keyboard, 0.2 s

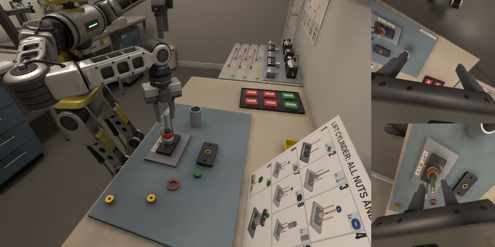R -84 369 534, 0 100 0, 93 0 35, 36. L -94 167 826, 0 100 0, 7 0 100, 110. Base. Camera 526, -3 60 80, 100 5 0

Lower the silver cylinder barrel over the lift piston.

R> d2 r28 w2
